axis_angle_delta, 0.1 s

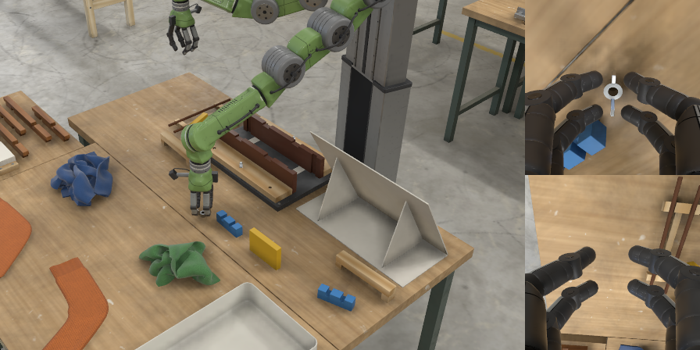R 443 -404 221, 0 0 -100, -39 92 0, 29, tips 19 -23 146, 18 23 147, -18 23 146, -18 -23 146. L 637 253 29, 0 0 -100, -48 -88 0, 18, tips 18 17 146, 18 -17 146, -18 -17 146, -18 17 146. Base. Camera 1128 1674 1273, -35 -72 -60, -90 43 1

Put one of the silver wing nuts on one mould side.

right position: -1.1 2.9 -1.9; rotation: 0.04 0.07 -1.00 1.0; thumb: 0.0 0.0 0.0; index: 0.0 0.0 0.0; middle: 0.0 0.0 0.0; ring: 0.0 0.0 0.0
left position: 0.1 0.0 -0.4; gripper: 1.0; thumb: 0.0 -0.5 0.0; index: 0.0 0.4 0.0; middle: 0.0 0.4 0.0; ring: 0.0 -0.4 0.0
